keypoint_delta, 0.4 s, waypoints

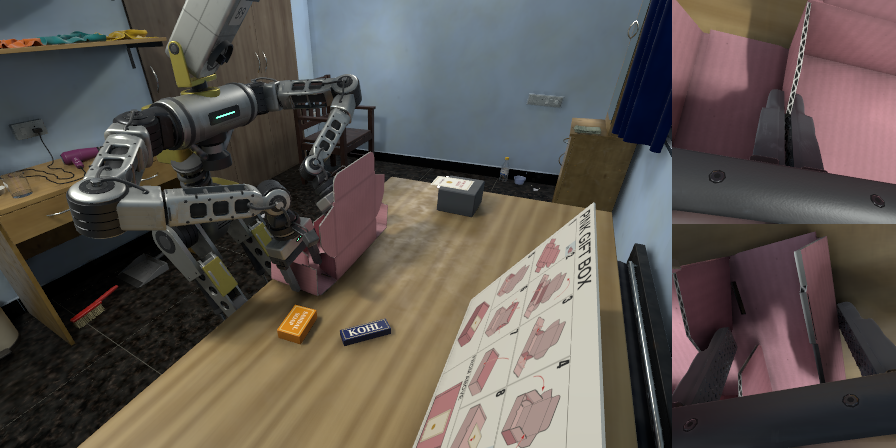R -99 497 655, 22 97 9, -52 19 -83, 80. L 30 503 865, 57 74 -36, -53 0 -85, 2. Base. Camera 528, -3 49 87, 100 6 0

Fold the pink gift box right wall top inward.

R483479476541425568549508579 L499506498503498502498498494 B500500500
